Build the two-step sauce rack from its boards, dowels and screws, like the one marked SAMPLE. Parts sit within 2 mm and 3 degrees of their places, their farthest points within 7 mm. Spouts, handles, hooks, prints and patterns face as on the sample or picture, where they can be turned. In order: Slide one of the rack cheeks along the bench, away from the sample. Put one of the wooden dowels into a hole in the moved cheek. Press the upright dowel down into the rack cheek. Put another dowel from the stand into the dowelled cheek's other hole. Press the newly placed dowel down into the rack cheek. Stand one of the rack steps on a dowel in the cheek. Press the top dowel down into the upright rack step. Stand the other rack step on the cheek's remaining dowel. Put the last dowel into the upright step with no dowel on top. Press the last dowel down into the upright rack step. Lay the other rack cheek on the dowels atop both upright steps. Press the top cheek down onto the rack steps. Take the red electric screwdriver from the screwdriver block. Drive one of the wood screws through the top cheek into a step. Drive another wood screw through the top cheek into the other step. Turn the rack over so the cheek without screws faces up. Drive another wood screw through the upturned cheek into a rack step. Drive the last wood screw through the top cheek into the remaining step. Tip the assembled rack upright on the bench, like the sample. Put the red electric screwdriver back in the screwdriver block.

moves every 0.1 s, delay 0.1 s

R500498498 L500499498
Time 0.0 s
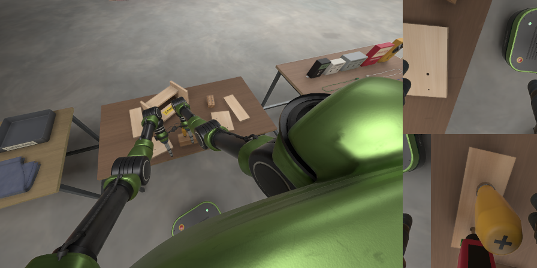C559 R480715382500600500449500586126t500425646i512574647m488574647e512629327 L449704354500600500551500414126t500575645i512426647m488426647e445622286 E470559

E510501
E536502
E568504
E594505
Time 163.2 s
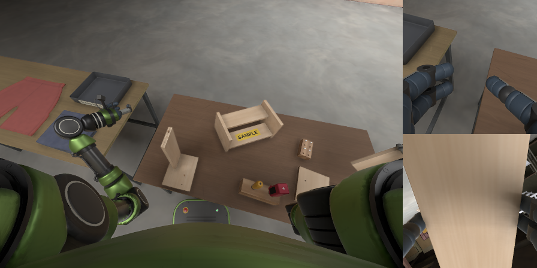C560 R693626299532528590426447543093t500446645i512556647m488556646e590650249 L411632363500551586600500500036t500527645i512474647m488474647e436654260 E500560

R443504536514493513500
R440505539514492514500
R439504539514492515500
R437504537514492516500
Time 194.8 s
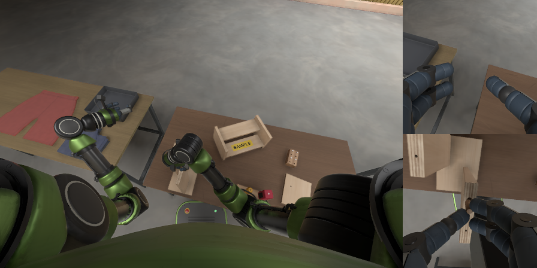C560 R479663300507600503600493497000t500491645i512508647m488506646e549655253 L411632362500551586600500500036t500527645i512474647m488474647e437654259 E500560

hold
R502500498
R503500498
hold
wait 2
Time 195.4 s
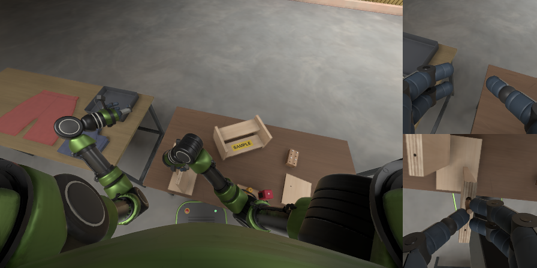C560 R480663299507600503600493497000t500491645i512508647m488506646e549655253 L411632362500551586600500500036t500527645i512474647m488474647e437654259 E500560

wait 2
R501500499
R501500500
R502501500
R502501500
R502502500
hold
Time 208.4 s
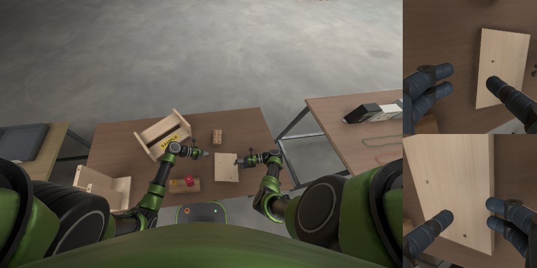C560 R566737326450586502586550496036t500473645i512526646m488526647e569654261 L512723332544589512590457493036t500527645i512474647m488474647e448655246 E500560

L548543485488504494500
L543538487489504494500
L533529489492503496500
L523520492494502497500
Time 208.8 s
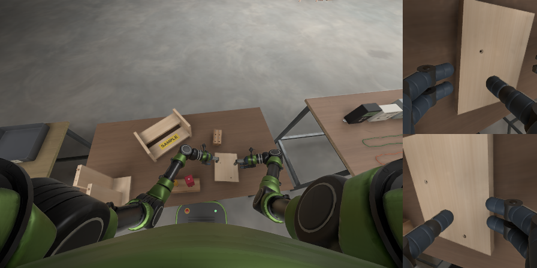C560 R566737326450587502586550496036t500473645i512526646m488526647e568654261 L524734328549587501587451495036t500527645i512474647m488474647e453655257 E500560

L512511495
L505505497
hold
hold
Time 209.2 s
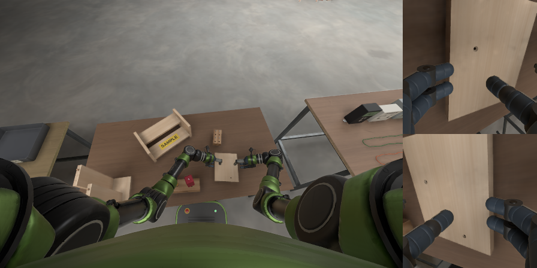C560 R566737326450587502586550496036t500473645i512526646m488526647e568654261 L528737327550587498587450496036t500527645i512474647m488474647e455654261 E500560

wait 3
R499499500 L500499500
R498499500
L500499500
hold
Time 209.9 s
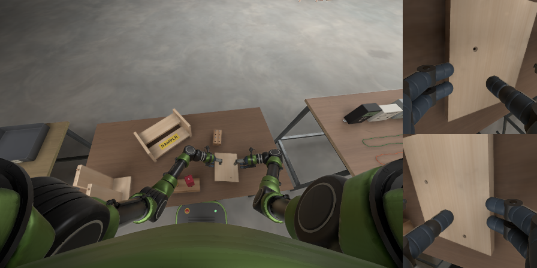C560 R565737326450587502586550496036t500473645i512526646m488526647e568654261 L528737327550587498587450496036t500527645i512474647m488474647e455654261 E500560

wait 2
R499503498 L500503499
R499507498 L500507499
R499512497 L499513499
R499516498 L499516499
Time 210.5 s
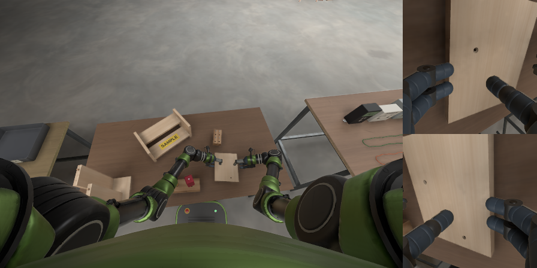C560 R565738326450587502586550496036t500473645i512526646m488526647e569653262 L528739328550587498587450496036t500527645i512474647m488474647e455654262 E500560

R499517498 L499517499
R499515498 L499515499
R499512498 L499512499
R499508499 L499509498
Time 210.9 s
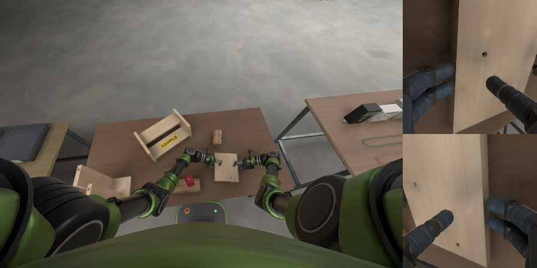C560 R565744325450586502586550496036t500473645i512526646m488526647e571652265 L528744327550587498587450496036t500527645i512474647m488474647e457653265 E500560

R498505499 L500505499
R497502499 L502502499
R495501499 L504500499
R494500500 L505500499
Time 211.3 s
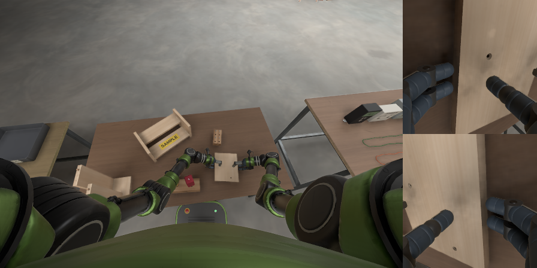C560 R564745325450587502586550496036t500473645i512526646m488526647e571652266 L529745327550587498587450496036t500527645i512474647m488474647e458652267 E500560

R493499500 L506499499
R492499499 L506499499
R493499499 L506499499
R493499499 L505498499
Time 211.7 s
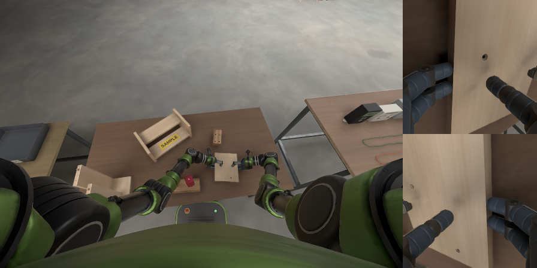C560 R563745326450587503587550496038t500473645i512528647m488528647e570653265 L530745327549587498587451496038t500527645i512472647m488472647e458652268 E500560

R494495499 L504495499i500502499
R495489499m500496500 L503489499i500504499
R496482499i500495500 L503481499m500505499
R497475498i500493499m500493499 L502475498500500499500i500507499m500507499
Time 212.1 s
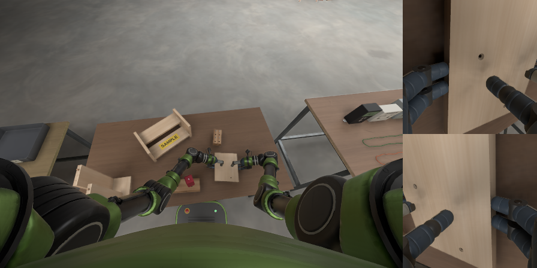C560 R562742326451587502587550496041t500473645i512531647m488532648e569653262 L530742327549587498587451496041t500527645i512469647m488469647e457653265 E500560

R497475497i500492499m500491499 L501474498i500508499m500508499
R497478497i500490499m500490498 L501477498i500509498m500509498
R497485498i500490499m500489498 L501484499i500510498m500510498
R497491499i500489498m500488498 Li500511498m500511498
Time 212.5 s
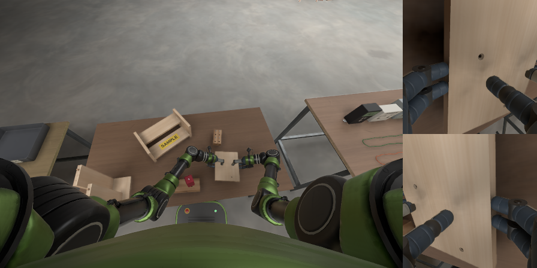C560 R562736326451587503587549496040t500473645i512530648m488530647e566654259 L531736327549587498587451496040t500527645i512470647m488470647e456654261 E500560

Ri500489498m500488498 L502495500i500511498m500511498
Ri500488497m500488497 Li500512498m500511498
Rm500488497 Li500512498m500512498
Ri500488497m500487497 Li500513497
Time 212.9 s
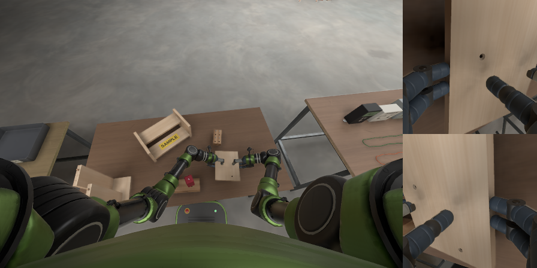C560 R562735326451587503587549496038t500473645i512528647m488529647e566654258 L530736327549587498587451496039t500527645i512471647m488471647e455654260 E500560

Li500513497m500513497
Ri500488498m500487497 Li500514497
Lm500513497
Ri500488498m500486497 L503497500i500514497
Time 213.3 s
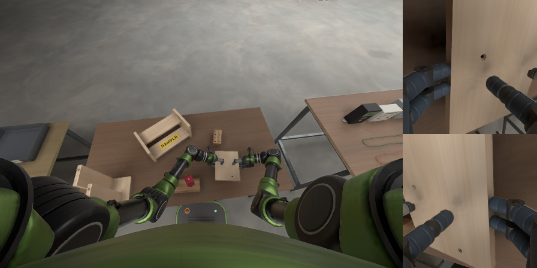C560 R563735326451587503587549496038t500473645i512528647m488528647e566654258 L530736327549587498587451496038t500527645i512472647m488472647e455654260 E500560

R493497500i500487497 L501494501i500514497m500513497
R490492501 L498490502i500514497m500514497
R483483504m500486497 L492481505i500514497
R477474506 L486472507i500515497m500514498
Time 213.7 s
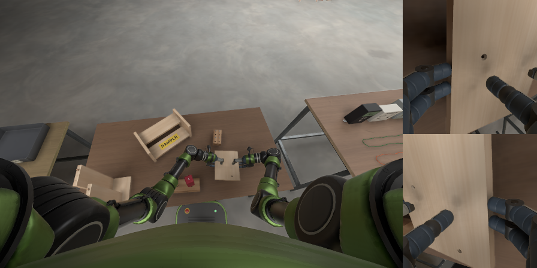C560 R561733326451587503587549496037t500473645i512527647m488527647e565654257 L529734328549587498587451496037t500527645i512473647m488473646e454654259 E500560

R470464509i500487497 L479462510
R465457512 L475455512
R462453513500499502500m500485497 L472451514500499499500
R461451514 L471450514m500514497
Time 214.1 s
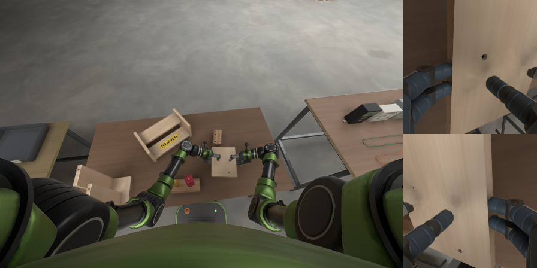C560 R552719331452588502587548496037t500473645i512527647m488528647e562655253 L520720332549587498587451497037t500527645i512473647m488473647e452655256 E500560

R461451514i500486497 L471449515
R461450514m500484496 L470449515i500515496m500514496
R461450514500499503500 L470449514
R461450514 L470449514
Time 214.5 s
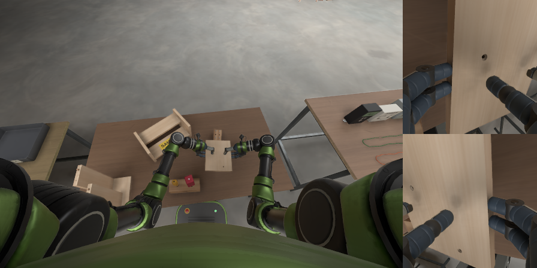C560 R542704336451587502587549496037t500473645i512527647m488527647e560655251 L509704337549587498587451497036t500527645i512474647m488474647e450655254 E500560

R461450514m500484496 L470449514500500499500m500514496
R461450514500499502500 L471449514
R461450515m500484496 L471450514499499499500
R461449515i500485497 L471449514
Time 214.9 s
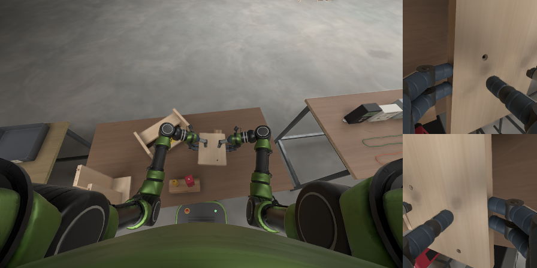C560 R532689341451587501587549497037t500473645i512527647m488527647e560655254 L499689342549587498587451498036t500527645i512474646m488474646e449655257 E500560

R461449515500499503500m500483496 L471449514i500515497
R461449514 L471449513
R461449514 L471450514500500499500
R460449514500499502500 L471450513
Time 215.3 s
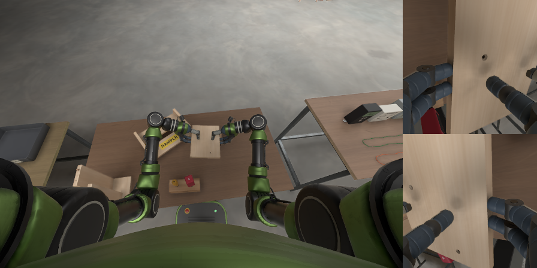C560 R523676345451587501587549497036t500473645i512526647m488526647e560654259 L490676346548587498587452499036t500527645i512474647m488474646e448654263 E500560

R461449514 L471450513
R462451513 L472451511500499499500
R466456508500498503500 L476457506i500515496m500514497
R470463503 L481463500500499499500
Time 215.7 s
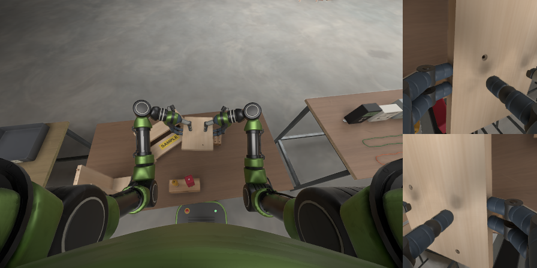C560 R513662349451587500587549498036t500473645i512526647m488526647e558653268 L480661350548588499588452500036t500527645i512474647m488474646e446652270 E500560

R478473497500498503500 L488474495500499499500
R485483494 L495483492
R490490493 L501491492
hold
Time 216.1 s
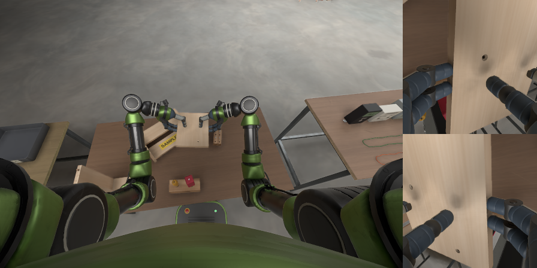C560 R509655349450587499587550499036t500473645i512526647m488526647e557652270 L476655349548588499588452501036t500527645i512474647m488474646e445651272 E500560

Ri500486496m500484495
L505499498
hold
Rm500485496
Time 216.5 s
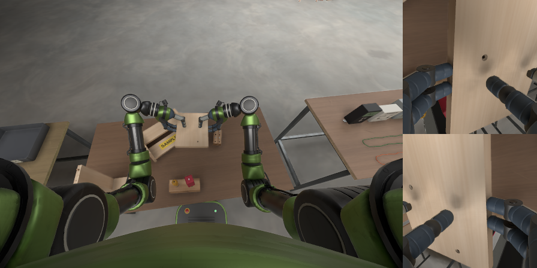C560 R509655348450587499587550499035t500473645i512525646m488525646e557652270 L475654348548588499588452501036t500527645i512474647m488474646e444651272 E500560

hold
Ri500487497
Rm500486496 B499501500
B499503500
Ri500488497 Li500515495 B498504501
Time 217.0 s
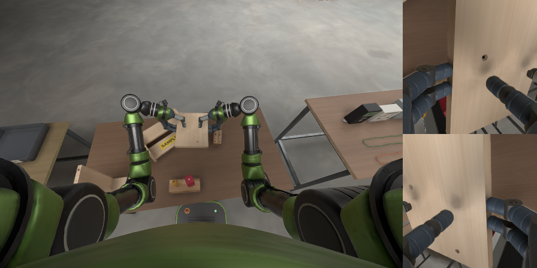C560 R508655348450587499587550499035t500473645i512525646m488525646e557652270 L475654348548588499588452501036t500527645i512474647m488474646e444651272 E500560

B497505501
Rm500486497 B496507501
B496508501
Rm500486497 B496508502
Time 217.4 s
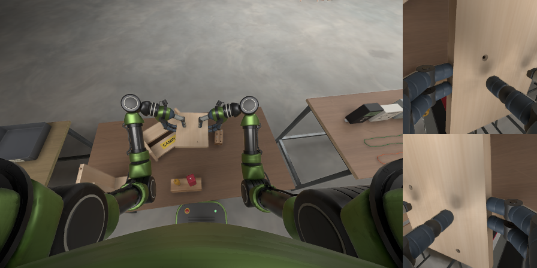C560 R508655348450587499587550499036t500473645i512526646m488526647e557652270 L475654348548588499588452501036t500527645i512474646m488474646e444651272 E500560

Li500514496 B496509502
B496509502
Li500514497 B496509501
B495509501
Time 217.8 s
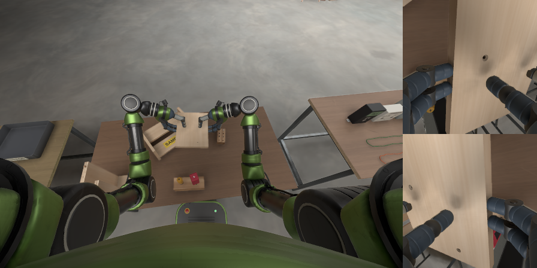C560 R509655348450587499587550499036t500473645i512526646m488526647e557652270 L476654348548588499588452501036t500527645i512474646m488474646e444651272 E500560

Ri500488498 B495509501
B496508502
B497508502
B497507501
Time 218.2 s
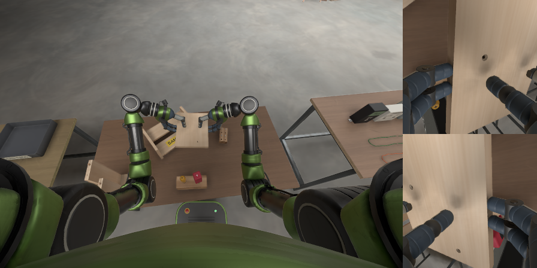C560 R509655348450587499587550499036t500473645i512527647m488527647e557652270 L476654349548588499588452501036t500527645i512474646m488474646e444651272 E500560

Ri500487497m500485496 B497505501
B498503501
B499502501
hold
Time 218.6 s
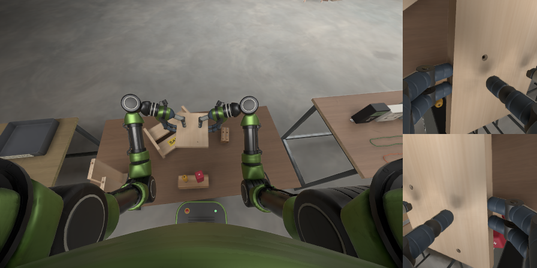C560 R509655348450587499587550499036t500473645i512527647m488527647e557652270 L476654349548588499588452501036t500527645i512474646m488474646e445651272 E500560

B499501500
B499502500
Rm500485495 Lm500515497 B498504500
B498505501
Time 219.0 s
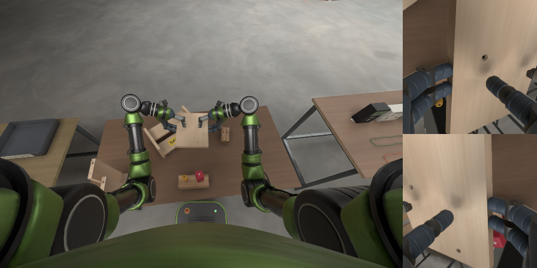C560 R508655348450586499586550499036t500473645i512527647m488526647e556652270 L475654348548588499588452501036t500527645i512474646m488474646e444651272 E500560

Ri500486497 B497506501
Rm500485496 B496507501
Li500515497 B496508501
B496509502
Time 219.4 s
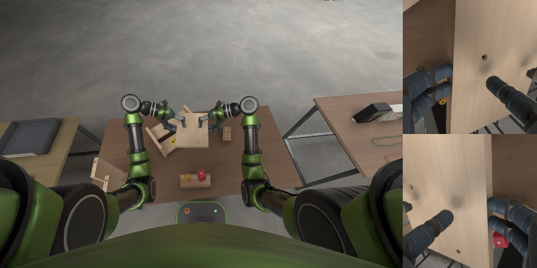C560 R508655348450587499587550499036t500473645i512526647m488526646e557652270 L475654348548588499588452501036t500527645i512474647m488474647e444651272 E500560

B495509502
B495509502
B495509501
B496509501
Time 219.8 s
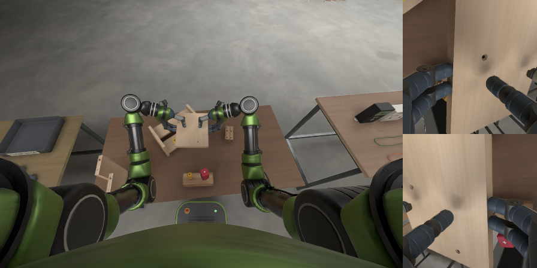C560 R509655348450587499587550499036t500473645i512526647m488526646e558652270 L475654348548588499588452501036t500527645i512474647m488474647e445651272 E500560

B496509502
B496508502
B497506501
Rm500485497 B498505501
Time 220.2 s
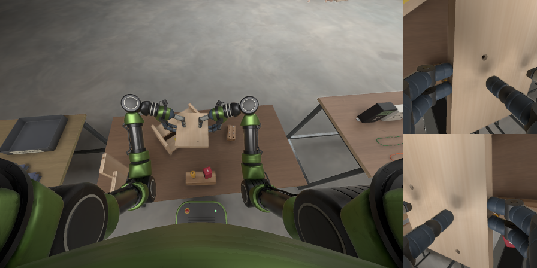C560 R509655348450587499587550499036t500473645i512526647m488526646e557652270 L476654348548588499588452501036t500527645i512474647m488474647e445651272 E500560

Ri500486496 Li500515496 B498504501
hold
B499501500
hold
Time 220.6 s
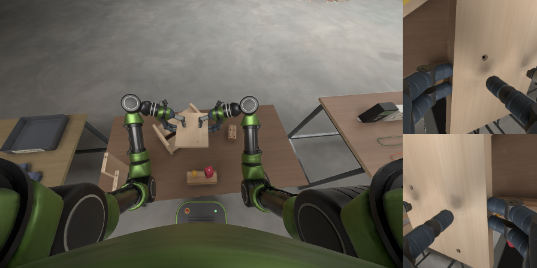C560 R509655348450587499587550499036t500473645i512526646m488526647e557652270 L475654348548588499588452501036t500527645i512474647m488474647e444651272 E500560

B499502500
Rm500484496 B498504500
Ri500486497 Lm500514496 B498506501
B497506501
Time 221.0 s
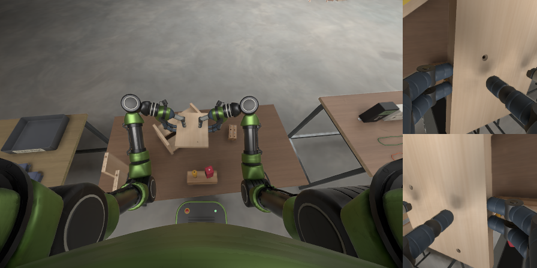C560 R508655348450586499586550499036t500473645i512526646m488526647e556652270 L475654348548588499588452501036t500527645i512474647m488474647e444651271 E500560

Li500514496 B496507502
Lm500514496 B496508502
B496509502
Li500514496 B495509501
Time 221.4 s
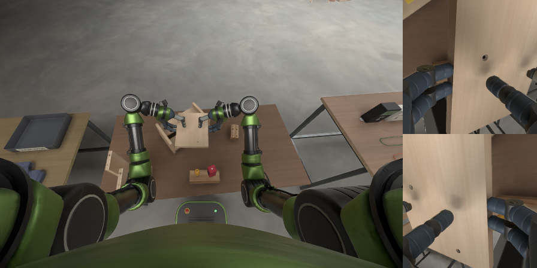C560 R509655348450587499587550499036t500473645i512526646m488526647e557652270 L475654348548588499588452501036t500527645i512474646m488474646e444651272 E500560

B495509501
B496509501
B496509502
Li500513496m500513497 B496508502
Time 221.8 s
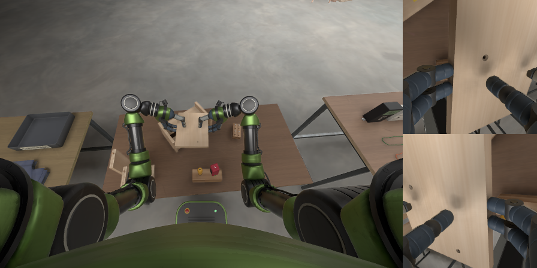C560 R509655348450587499587550499036t500473645i512526646m488526647e557652270 L475654348548588499588452501036t500527645i512475646m488474646e444651272 E500560

B496507501
B497506501
Li500513497 B497506501
B498504501
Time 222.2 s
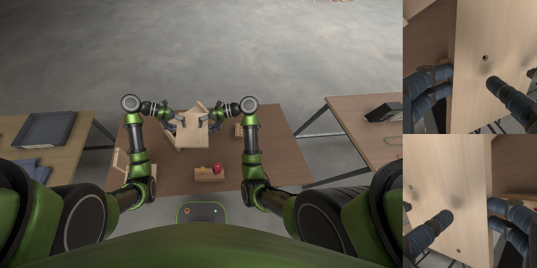C560 R509655348450587499587550499036t500473645i512526646m488526647e557652270 L475654348548588499588452501036t500527645i512474646m488474646e445651272 E500560

B499502500
Li500513497
B499501500
B499502501
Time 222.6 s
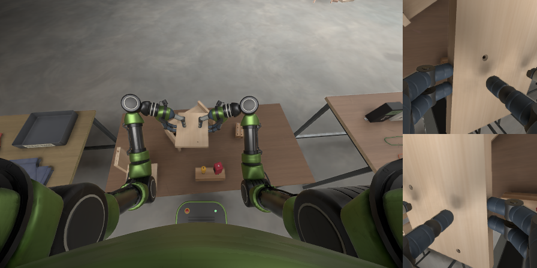C560 R508655348450587499587550499036t500473645i512526646m488526647e557652270 L475654348548588499588452501036t500527645i512474646m488474646e444651272 E500560

B498504501
B498505501
B497507501
B496508501
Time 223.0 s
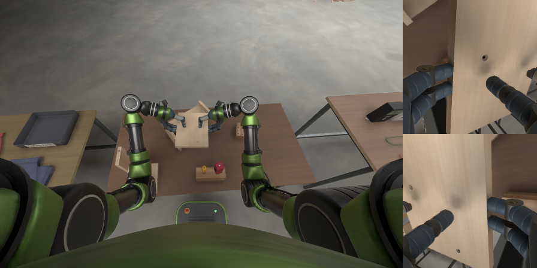C560 R508655348450587499587550499036t500473645i512526646m488526647e557652270 L475654348548588499588452501036t500527645i512474646m488474646e445651272 E500560

B496508501
B496508502
Li500513498m500513498 B495509502
B495510501
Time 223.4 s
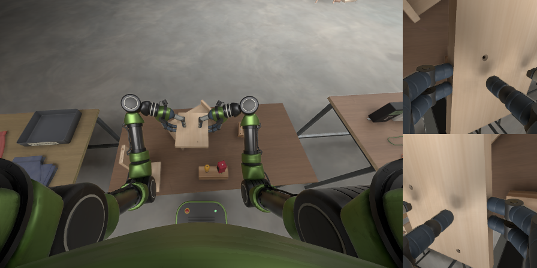C560 R508655348450587499587550499036t500473645i512526646m488526647e557652270 L475654348548588499588452501036t500527645i512474646m488474647e444651272 E500560

B495509501
Lm500514497 B496509502
B496508502
Li500514496 B496508501
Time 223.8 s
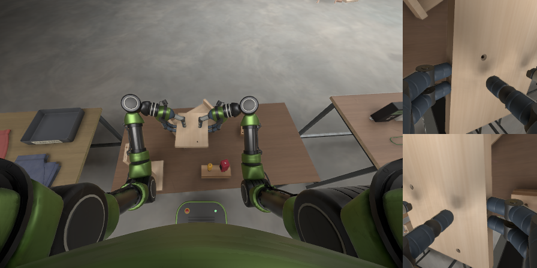C560 R509655348450587499587550499036t500473645i512526646m488526647e557652270 L476654349548588499588452501037t500527645i512473647m488473647e445651272 E500560

Ri500487498 Li500515496m500515496 B496507501
B497506501
Lm500515496 B498504501
Lm500515496
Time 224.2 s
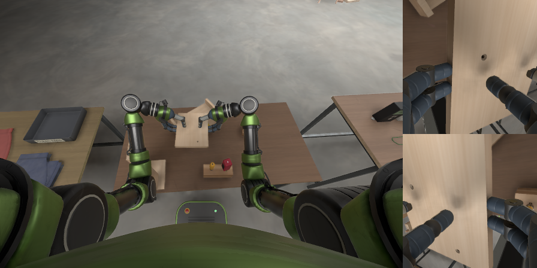C560 R509655348450587499587550499036t500473645i512526647m488526647e557652270 L476654349548588499588452501037t500527645i512473647m488473647e445651272 E500560

Ri500486497m500485496 Li500515496 B500501500
hold
B499502500
Li500515496 B498503501
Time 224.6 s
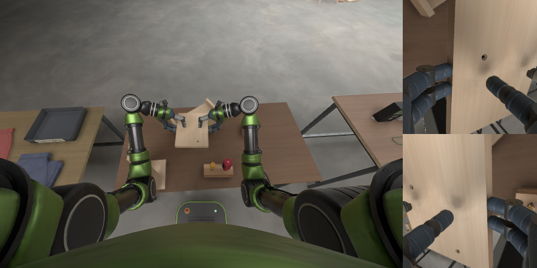C560 R508655348450587499587550499036t500473645i512526647m488526647e557652270 L475654348548588499588452501036t500527645i512474647m488474647e444651271 E500560

R494498498i500486496 B497505501
B497506501
B496507501
B496508502
